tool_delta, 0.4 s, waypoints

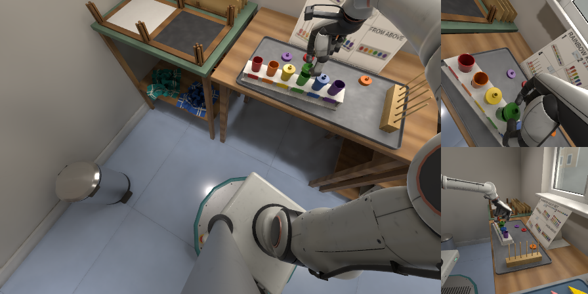R 326 442 478, 9 97 -23, 14 22 97, 23, tips 24 36 156, 24 96 156, 9 64 89, -14 61 79, -31 59 72. Base. Camera 550, 0 93 37, 100 0 0

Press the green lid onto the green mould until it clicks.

R501502511500498500485t501515494i502487495m500500500r500500500l501500500 B500500500
